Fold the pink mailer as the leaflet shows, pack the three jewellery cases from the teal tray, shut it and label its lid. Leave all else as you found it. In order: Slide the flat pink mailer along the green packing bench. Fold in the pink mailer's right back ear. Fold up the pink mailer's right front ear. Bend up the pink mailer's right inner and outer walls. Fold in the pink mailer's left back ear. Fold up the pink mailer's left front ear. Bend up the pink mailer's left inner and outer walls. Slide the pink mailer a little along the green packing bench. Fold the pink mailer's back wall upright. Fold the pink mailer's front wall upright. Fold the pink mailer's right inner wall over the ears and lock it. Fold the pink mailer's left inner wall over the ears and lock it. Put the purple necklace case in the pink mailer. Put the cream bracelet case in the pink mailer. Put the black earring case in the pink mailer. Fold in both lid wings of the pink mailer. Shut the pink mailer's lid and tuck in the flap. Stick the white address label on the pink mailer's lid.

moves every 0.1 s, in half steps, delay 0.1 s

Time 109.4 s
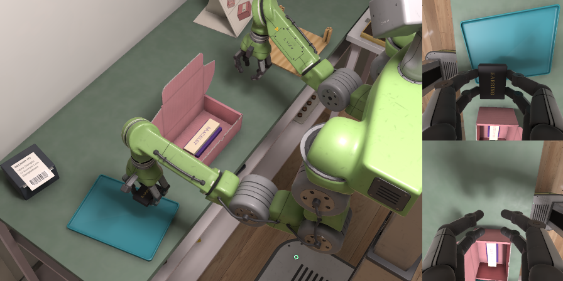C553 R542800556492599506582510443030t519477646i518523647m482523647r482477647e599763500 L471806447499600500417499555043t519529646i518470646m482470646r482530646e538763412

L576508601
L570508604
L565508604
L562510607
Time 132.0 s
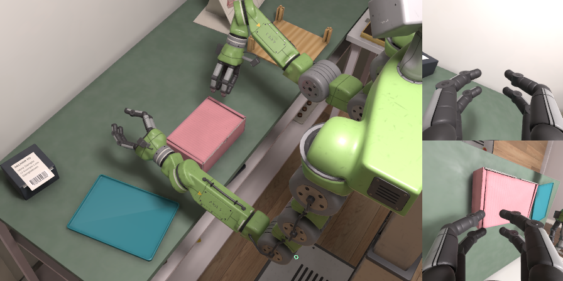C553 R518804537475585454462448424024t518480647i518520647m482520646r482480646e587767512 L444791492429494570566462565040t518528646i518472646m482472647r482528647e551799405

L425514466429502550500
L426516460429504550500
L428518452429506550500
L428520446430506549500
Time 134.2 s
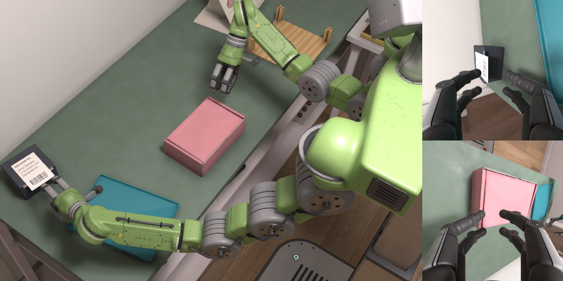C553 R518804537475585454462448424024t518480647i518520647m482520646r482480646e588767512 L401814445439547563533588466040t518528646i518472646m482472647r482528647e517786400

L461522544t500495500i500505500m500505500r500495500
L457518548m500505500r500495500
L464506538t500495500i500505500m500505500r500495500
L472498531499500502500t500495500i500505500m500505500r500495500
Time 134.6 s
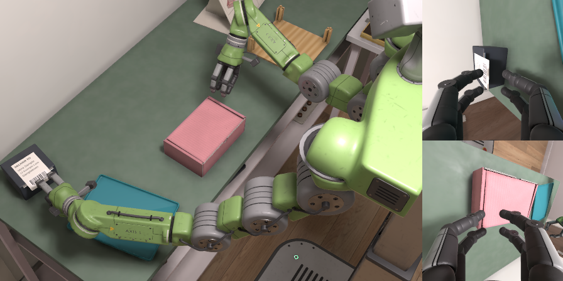C553 R518804537475585454462448424024t518480647i518520647m482520646r482480646e588767512 L393818453439547564533588466031t518523646i518476646m482476647r482523647e507778404

L479496525i500505500m500505500r500495500
L489496514t500496500i500505500m500505500r500495500
Lt500496500i500505500m500505500r500495500
Lt500496500i500505500m500505500r500495500
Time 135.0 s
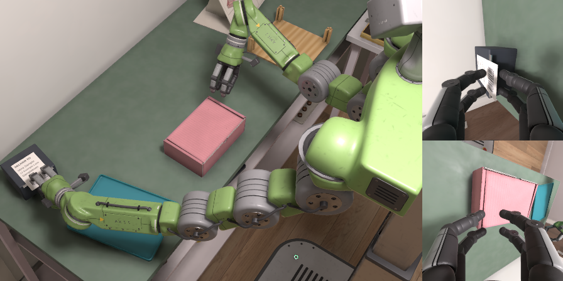C553 R518804537475585454462448424024t518480647i518520647m482520646r482480646e588767512 L389818457439547564532588466020t518518646i518482646m482482647r482517647e503773406

R501498498 Lt500496500i500505500m500505500r500495500
Lt500496500i500505500m500505500r500495500
Lt500496500i500505500m500505500r500495500
R503500499 Lt500496500i500505500m500505500r500494500
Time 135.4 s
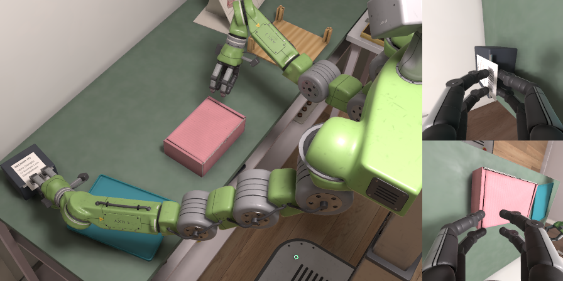C553 R518804537475585454462448424024t518480647i518520647m482520646r482480646e588767512 L389818457439547564532588466010t518513646i518487647m482487647r482512647e503773406

Lt500496500i500505500m500505500r500494500
Lt500496500i500505500m500505500r500494500
Lt500496500i500505500m500505500
L503494499t500495500i500500499m500500499
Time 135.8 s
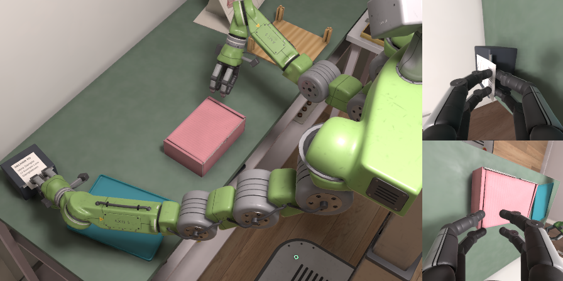C553 R518804537475585454462448424024t518480647i518520647m482520646r482480646e588767512 L389818457439547564532588466000t518508647i518492647m482492647r482507648e503773406

L503490499t500496498i500507496m500507496r500492496
L507480495t500493496i500514493m500514493r500486493
L511468492t500491495i500519491m500519491r500483491
L515450487t500491495i500517492
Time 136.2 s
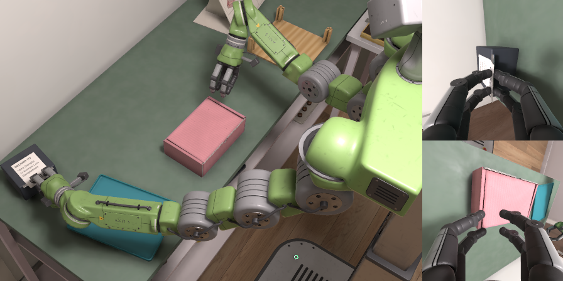C553 R518804537475585454462448424024t518480647i518520647m482520646r482480646e588767512 L390815457439547564532588466000t518506646i518494646m482493646r482504647e505775405

L520432490499498497500i500515493m500517492r500485492
L550428502491492487500
L582430515483484476500
L609446523481480475500
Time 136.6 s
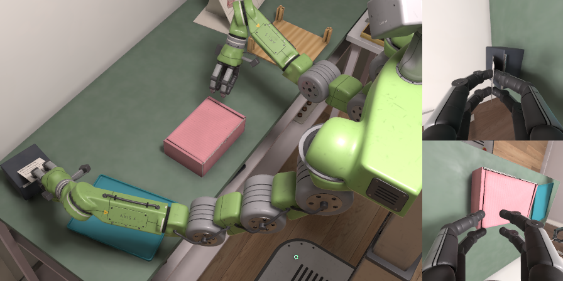C553 R518804536475585454462448424024t518480647i518520647m482520646r482480646e588767512 L397802456439554559539584464000t518506646i518495646m482493646r482505646e512781407

L620464531483482481500
L627482536486488487500
L628488539488492492500
R501498498500498500500 L627494541491494496500
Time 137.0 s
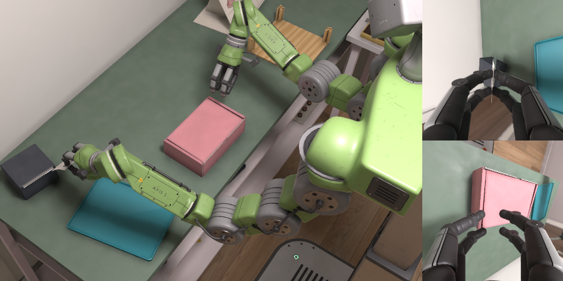C553 R518804537475585454462448424024t518480647i518520647m482520646r482480646e587767512 L422796462440567544554574460000t518506646i518495646m482493646r482505646e527789411

L628496544493496497500
R503498499 L627500545492500498500
L626500547
L625502549496504503500
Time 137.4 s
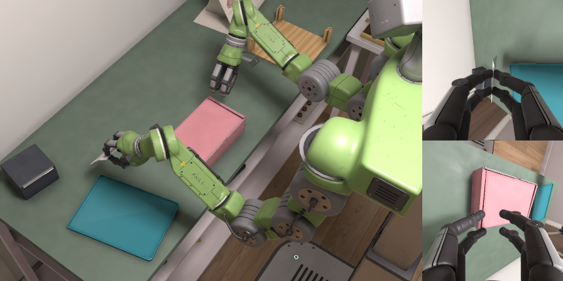C553 R518804537475585454463447423024t518480647i518520647m482520646r482480646e587766512 L449795470440570539555572457000t518506646i518495646m482493646r482505646e543794411

L627506550498506504500
L626508552499506506500
L623508554501508507500
L621510558503510508500
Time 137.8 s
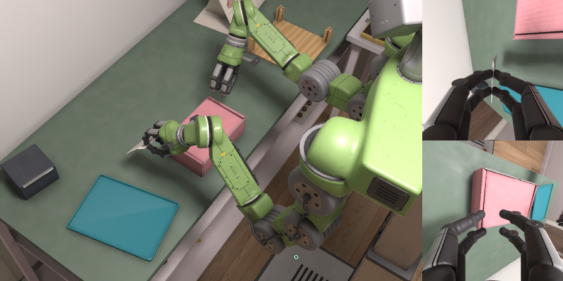C553 R518804537475585454463447423024t518480647i518520647m482520646r482480646e587766512 L472795480438568539552573455000t518506646i518495646m482493646r482505646e554797409

L619510562507510508500
L616512564511508510500
L608512567514504511500
L592514566519502511500
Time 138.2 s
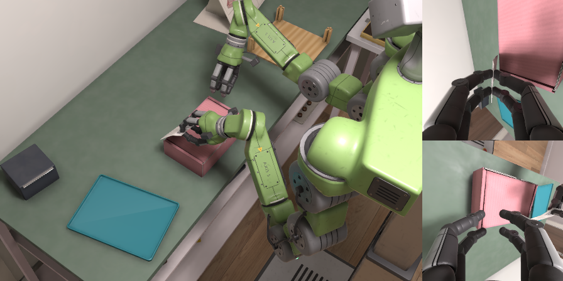C553 R518804537475585454463448423024t518480647i518520647m482520646r482480646e587766512 L497797493436562546544578456000t518506646i518495646m482493646r482505646e563798403

L574512564520498510500
L552510554518496509500
L534506541515496505500
L517502519510498503500
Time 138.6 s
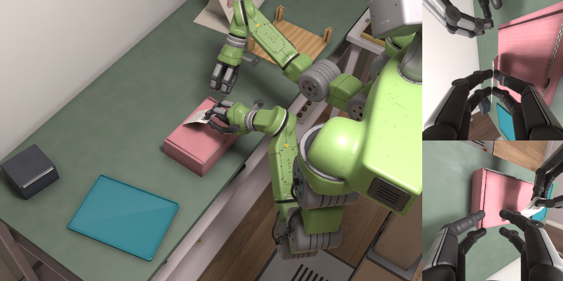C553 R518804537475585454463448423024t518480647i518520647m482520646r482480646e587766512 L513800508430549552538587469000t518506646i518495646m482493646r482505646e565799405

L506498505
hold
hold
hold
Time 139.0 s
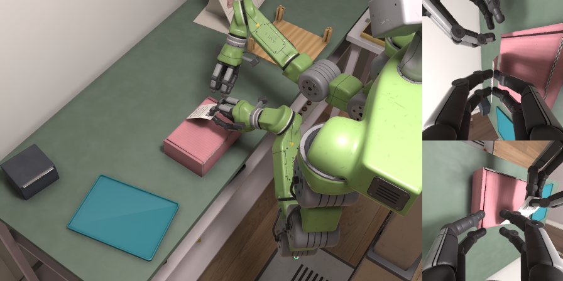C553 R518804537475585454463447423024t518480647i518520647m482520646r482480646e587766512 L515800510429547553537588472000t518506646i518495646m482493646r482505646e565799405

hold
L497500496t500490495i500513494
R500498496 L496500494
hold
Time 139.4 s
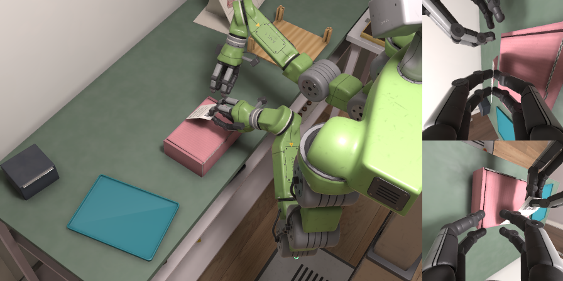C553 R518804537475585454463447423024t518480647i518520647m482520646r482480646e587766512 L514800509429547553538588472000t518506646i518495646m482493646r482505646e565799405

hold
hold
R478498467498500499500 L508524497493498492500
R455500436 L513548495487498485500
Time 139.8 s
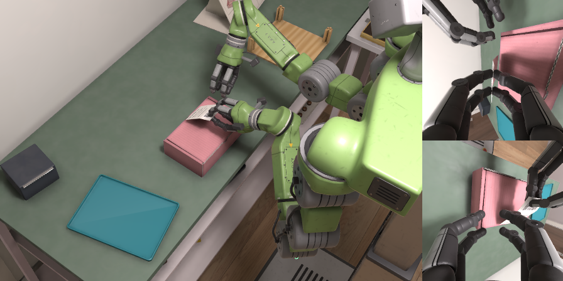C553 R518804536475585454463447424024t518480647i518520647m482520646r482480646e587767512 L514800509429548553538588471000t518506646i518495646m482493646r482505646e565799404

R444504422498500499500 L513552491486498482500
R446510423499500497500 L511544487487500481500
R450524429497500496500 L509532491486500482500
R457536442497502496500 L507520495489500486500
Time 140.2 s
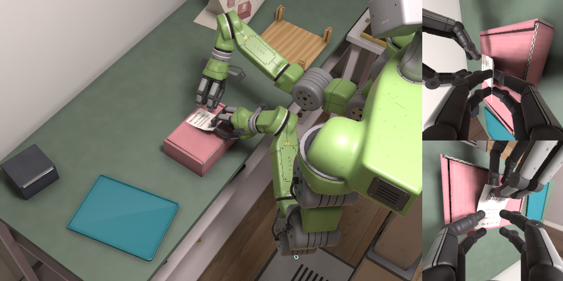C553 R505807519478585452462447424024t518480647i518520647m482520646r482480646e581771506 L517812507437563546550578462000t518506646i518495646m482493646r482505646e564799407

R476536466 L504508497494500490500
R493528488 L501502498
R504526497499500502500
R503522499
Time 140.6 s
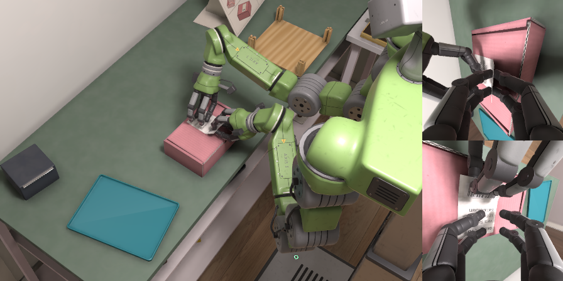C553 R501814514478584451461447425023t518481646i518520647m482520646r482481646e580773504 L517814507440567544554574460000t518506646i518495646m482493646r482505646e564798408

R503516499
Rr500497502
Rt500495502
Rt500494502r500494503
Rt500493502 Lt500493496i500510495m500513494r500489494
R503510495503500504500r500492503 Lt500497499i500503499m500504498r500496498
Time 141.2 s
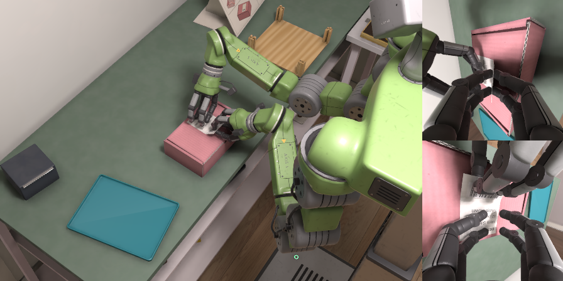C553 R502814515478585452461447425020t519484645i518520647m482520646r482484645e580774504 L517814507440567544554574460000t518506646i518494646m482493646r482505646e564798408

R503510495505500507500t500492503 L500494500499502502500t500501500i500499500m500499500r500501500
R505512494505500509500t499491503r500491503 L500492500493508505500t500501500r500501500
R505512494505498509500r500491503 L499490502486516511500t500502500i500498500m500498500r500502500
Rt499490504 L497488501482520514500t500502500i500497500m500497500r500502500
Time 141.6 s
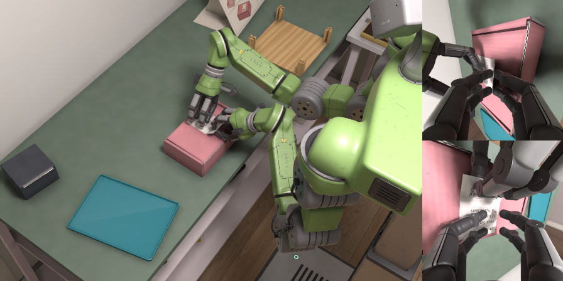C553 R502814515474585454463448423020t519484645i518520647m482520646r482482646e582775503 L517813507440567544551574457000t518508646i518493646m482492646r482507647e564798408

Rt499489504r500492502 L497488501486516511500t500506500i500493500m500494500r500506499
R502514496500502500500t499488504r500492502 L498490499504496497500t500508499i500492500m500493500r500508498
Rt499487504r500492502 L499494497525474481500t500509499r500507498
L502496496534460474500t500506499r500504498
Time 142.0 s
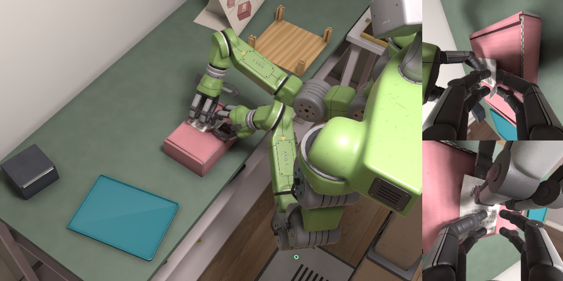C553 R502814514472585456464448422020t518484645i518520647m482520646r482481647e583776502 L517812508440567543544573448010t518514646i518488646m482487646r482515648e564798410

Rt499486505r500491502 L504496495534460474500t500504500
Rt499486505 L516492490523476484500t500498500i500504499m500505499r500494498
Rt499485505 L528490483510490494500t501491498i500511496m500512496r500487496
L538486476t501485495i500516493m500517493r500482494
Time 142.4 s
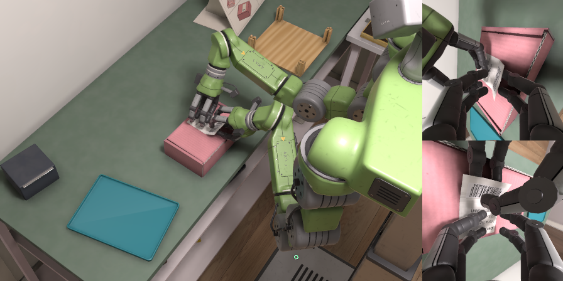C553 R502814514472585456464448423021t519483646i518520647m482520646r482480647e583776502 L518812506439567543565573478019t518521647i518486646m482487646r482516645e564798408

Rt499484504 L540484473m500513494
Rt499483504 L529486481t500498500i500490504m500489504r500508504
Rr500494501 Lm500485505r500511504
Rt499483503 Lt500504502i500486506r500511504
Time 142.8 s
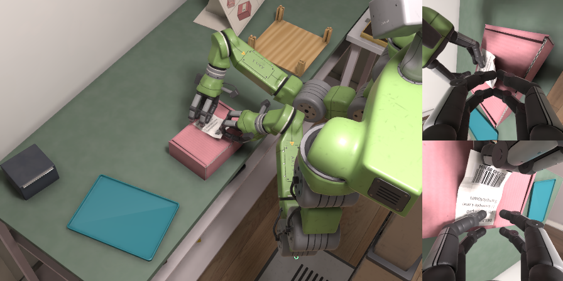C553 R502814514472585456464448423022t518482646i518520647m482520646r482479647e583776502 L524810502439567543565573479004t518513646i518493643m482492644r482509644e565798405

L502498501m500495501r500504501
Rr500495501 Lt500502500i500498500
R505516498 L499500502496506503500m500502500
R513516495500504500500r500496501 L493506510482522514500
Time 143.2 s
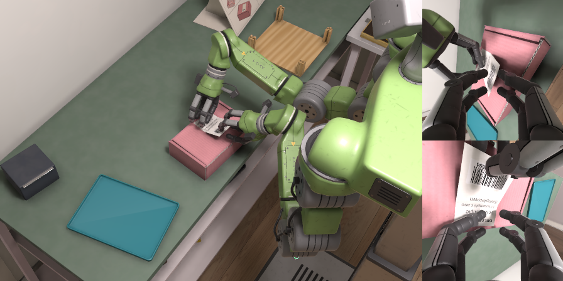C553 R502814514472585456464448423023t518481646i518520647m482520646r482479647e583776502 L524810502440567543565573479017t518516647i518484647m482483647r482517647e565798405

R524516492500508500500 L487512518469534523500t500499500m500501500
R533516487500510500500 L489508513466536524500t500499500
R533516487500508500500t501484504r500497501 L498502504470532521500
R523516489498506499500 L503498499475530519500
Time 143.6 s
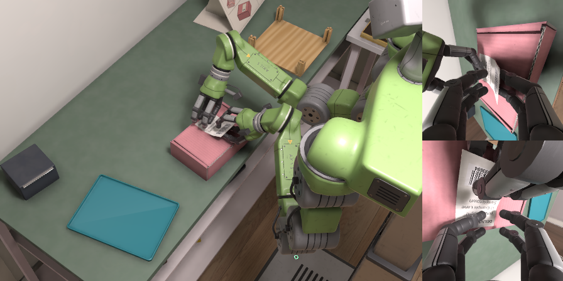C553 R505814513469585458460448424023t517481646i518520647m482520646r482478647e589780499 L522811505440567543546573450016t518516647i518484646m482484647r482516647e565798407

Rr500498501 L501498498481524516500
Rt502484504 L499500497503498499500
Rr500499501 L498500499525472481500
Rt502484504 L500500500535458473500
